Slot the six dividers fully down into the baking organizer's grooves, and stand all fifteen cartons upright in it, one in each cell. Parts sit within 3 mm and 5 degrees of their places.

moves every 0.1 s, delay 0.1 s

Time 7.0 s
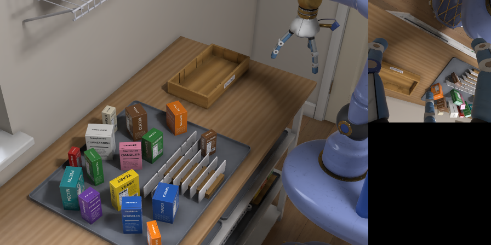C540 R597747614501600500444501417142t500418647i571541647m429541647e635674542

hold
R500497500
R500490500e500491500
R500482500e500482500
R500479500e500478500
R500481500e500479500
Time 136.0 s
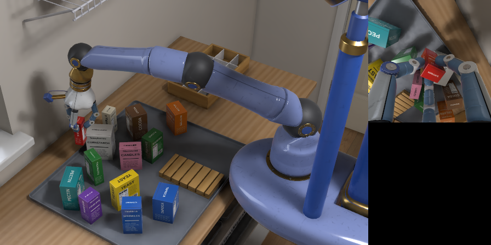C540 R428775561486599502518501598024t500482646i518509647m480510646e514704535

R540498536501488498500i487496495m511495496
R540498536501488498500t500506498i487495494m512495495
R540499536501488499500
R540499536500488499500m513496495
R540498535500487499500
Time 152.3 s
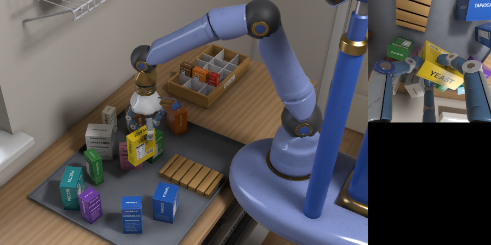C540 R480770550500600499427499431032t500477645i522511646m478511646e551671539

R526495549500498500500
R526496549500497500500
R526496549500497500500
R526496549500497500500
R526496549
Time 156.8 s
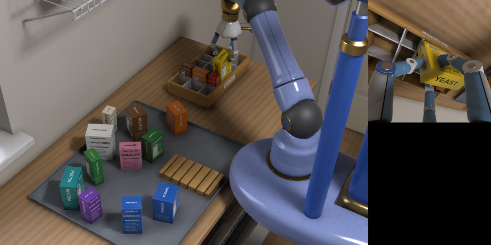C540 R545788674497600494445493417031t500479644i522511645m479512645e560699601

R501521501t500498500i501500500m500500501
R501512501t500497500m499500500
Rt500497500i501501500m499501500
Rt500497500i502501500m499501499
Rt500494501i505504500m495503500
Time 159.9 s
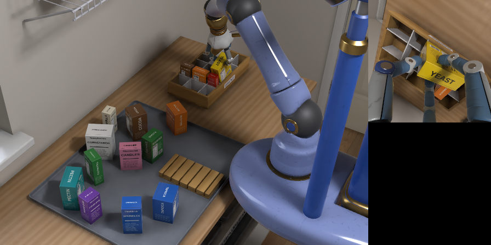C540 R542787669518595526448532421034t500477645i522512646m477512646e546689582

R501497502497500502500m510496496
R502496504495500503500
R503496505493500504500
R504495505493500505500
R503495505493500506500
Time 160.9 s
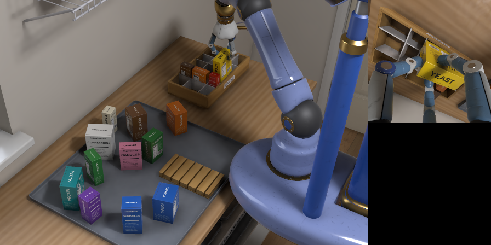C540 R544784672506599508445510417032t500478645i522511645m478512646e554692592

hold
hold
hold
R499500500499500501500
R500501500497500502500
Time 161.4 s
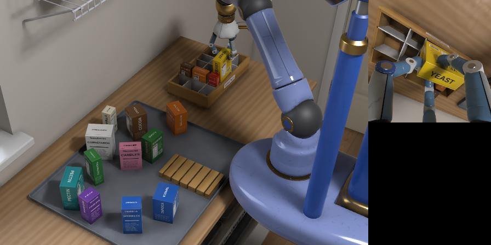C540 R544784672505600507445509417032t500478645i522511645m478512646e555692593

R501503501
R502506501498500501500
R502508503496500502500
R502511505494500503500
R502515505495500503500
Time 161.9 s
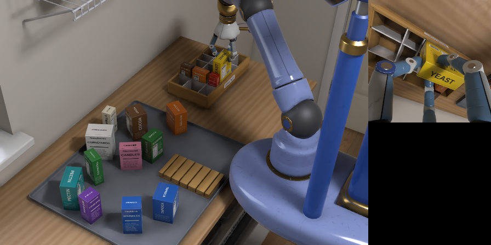C540 R544787673502600501445501416032t500478645i522511645m478512646e556695596

R502517504496500503500i489497496m511497496
R502515502
R501513501499500501500t500503499i492498497m508498497
R501508501t500501500i497499499m503499499
R501504501t500499500i501500500m499500500
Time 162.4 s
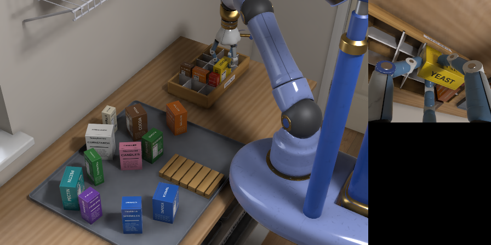C540 R545795674498600495445495417032t500478645i522512646m478512646e558702602

Rt500498500i501500500m499500500
R500500500t500498500i501501500m499501500
Rt500497500i502501500m498501500
Rt500495500i504503500m496503500
Rt500494501i504503500
Rt500495501
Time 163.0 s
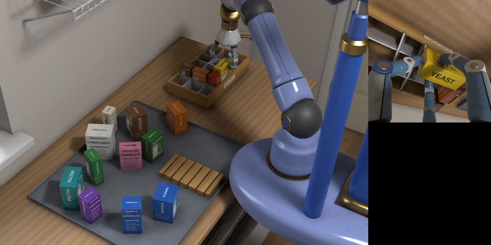C540 R545796675498600495445495417040t500474645i526513646m474514646e558703603

Rt500496501m499502500
Ri500501501
R500498500
R500489500
R500480500t500499500i500501500m499500500
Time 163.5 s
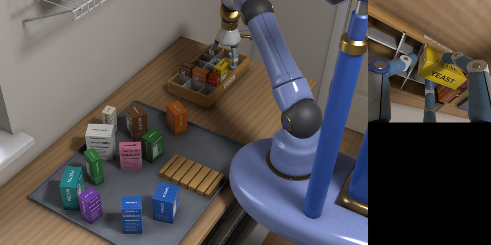C540 R545796675498600495445495417049t500468646i528516647m472516646e558702603

R495477496
R487480490499499500500
R474487482500498500500i501500500
R463494474500498500500
R457497469500498500500e479490478
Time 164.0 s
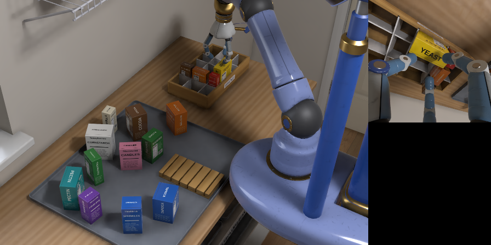C540 R537786669498600495447495416050t500467646i529517647m471516646e557697598

R455499469500498500500
R455500469500498500500
R455501469500497499500
R456501468500497499500
R455501469501498500500
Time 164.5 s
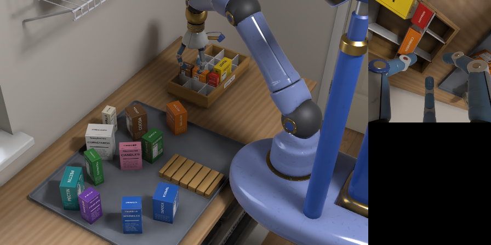C540 R512786652500600496451496413050t500467646i529517647m471516646e546693587

R455501469501498500500
R455501468500497500500
R455501469500497500500
R455501469500498500500e479507484
R455501469500498500500e478510484
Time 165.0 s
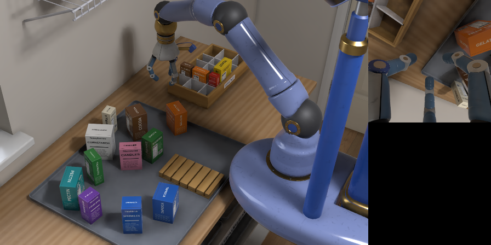C540 R487786635500600497454498411050t500467646i529517647m471516646e537693578

R456501469500498500500
R456502468500497500500
R455501468501497500500
R454501469501498501500
R455502469500498501500
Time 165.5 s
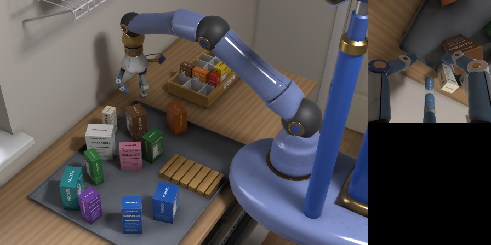C540 R463787617501600498458499409050t500467646i529517647m471516646e525701570

R458504470500497500500
R463506473
R474509482501499501500
R485512490500499501500
R494508496
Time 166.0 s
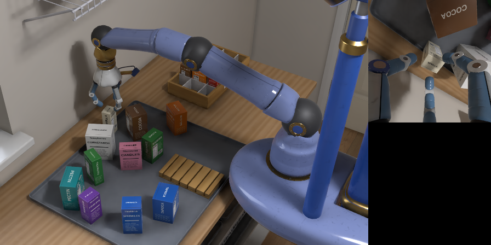C540 R444791604502600499461500408050t500467646i529517647m471516646e515715566

hold
hold
hold
hold
R500507501501500500500
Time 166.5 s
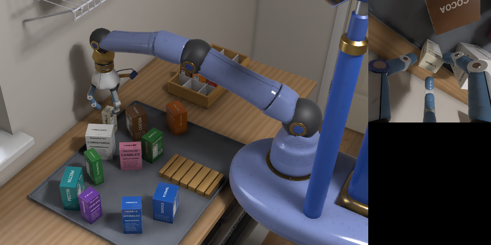C540 R443792604501600499461499408050t500467646i529517647m471516646e514717566

R500513501t500502501i497499500m502499501
R500515501501500500500t500508501i492496500m507496501
R500514501t500503500i498499500m502499500
R500508500t500505498i493496498m507496498
Rt500503500i498498500m503499500
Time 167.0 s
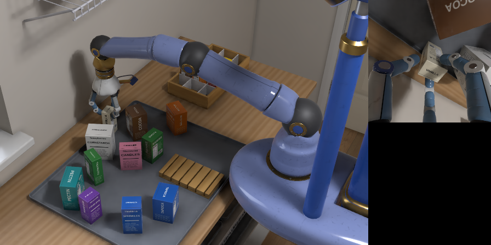C540 R443799604501600500461501408041t500472647i525514647m475514647e513719566

R500500500t500504500i496498500m504498500
Rt500503500i501501500m499501500
Rt500501499i496498498m503498498
R501499500t500503498i492496497m508496497
R501493500t500506497i488494495m512494495
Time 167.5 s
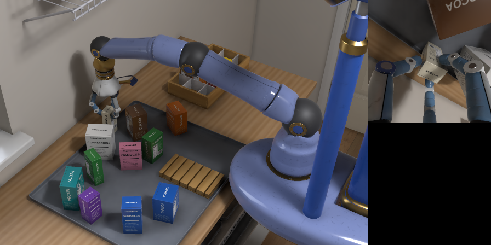C540 R443799604501600500461501408035t500476646i523513646m477512646e513719566

R500486500m511495496
R500482500
R500481500
R500487500
hold
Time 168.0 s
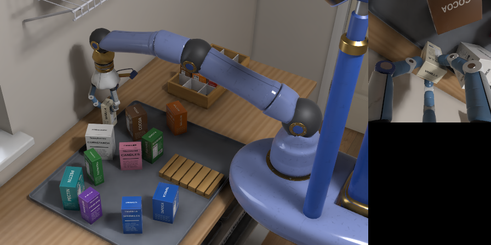C540 R443791604501600500461501408032t500478645i522511646m478511646e514716566

hold
Ri489496496m511496496
R501498500
R501489500
R502479501
R506467505
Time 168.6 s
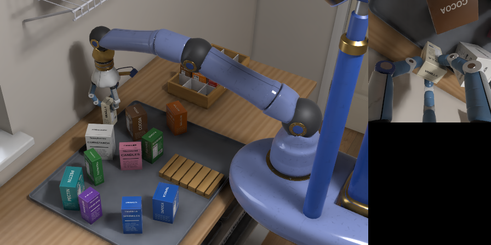C540 R443789604501600500461501408032t500478645i522511646m478511646e514715566

R512459509500501500500
R523461515e514474501
R532468522499502500500e519470501
R538478527e522471504
R542487530500502500500
